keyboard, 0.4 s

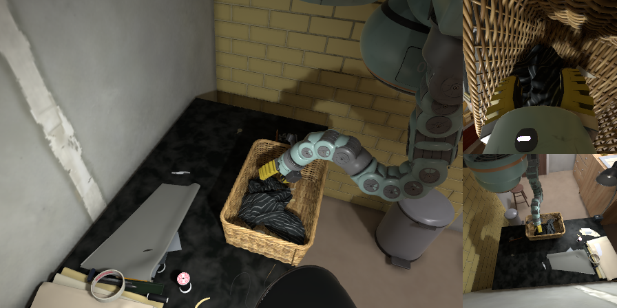R 136 737 652, -45 87 18, 89 42 21, 58. Camera 818, 0 70 71, 100 0 0

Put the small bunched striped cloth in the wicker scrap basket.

> z16
